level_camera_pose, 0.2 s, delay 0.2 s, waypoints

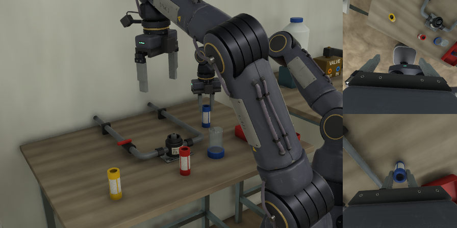R 119 583 1436, 0 100 0, 99 0 16, 34. L -42 295 926, 0 100 0, 59 0 81, 110. Base. Camera 663, -1 39 92, 100 4 0
R530646609500600500599500516034 L490574482500600500559500581110 B500500500

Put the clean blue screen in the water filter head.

R530640609500600500599500516029 L489574481500600500559500581110
